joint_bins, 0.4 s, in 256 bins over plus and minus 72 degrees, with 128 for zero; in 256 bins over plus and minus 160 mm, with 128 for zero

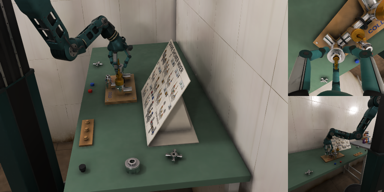R joints -84 18 85 -28 -74 -135, 179 447 946, 0 1 -100, -77 -64 0, 44, tips 0 -29 152, 27 15 152, -26 15 152. Torso joints 827. Base. Camera 776 -772 1544, -31 81 -50, 94 33 -5

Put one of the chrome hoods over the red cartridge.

128 128 128 128 128 128 85 128 116 132 143 137 133 113 137 134 128 128 128 128
